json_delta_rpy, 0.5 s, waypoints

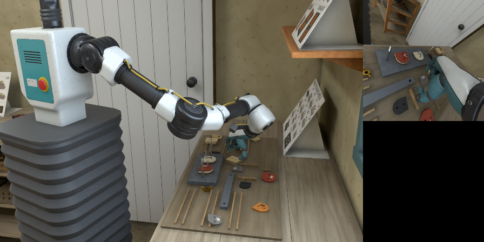R 378 -469 902, 1 10 -100, 50 86 9, 32, tips 15 15 108, 16 79 109, 6 44 74, -10 40 66, -22 39 59. Base. Camera -781 -1001 1486, 79 52 -32, 54 -84 -4

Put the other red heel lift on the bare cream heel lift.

{"arm": {"position": {"x": 30.8, "y": -89.7, "z": -16.2}, "rotation": {"roll": 4.2, "pitch": -1.2, "yaw": -41.2}, "grip": 0.34, "thumb": {"thumb_x": -0.1, "thumb_y": -0.2, "thumb_z": 0.0}, "index": {"index_x": -0.4, "index_y": -0.1, "index_z": 0.0}, "middle": {"middle_x": 0.0, "middle_y": -0.1, "middle_z": -0.6}, "ring": {"ring_x": 0.0, "ring_y": 0.0, "ring_z": 0.1}, "little": {"little_x": 0.2, "little_y": 0.0, "little_z": 0.1}}, "base": {"forward": -0.3, "left": -0.1, "turn_left": 0.0}}
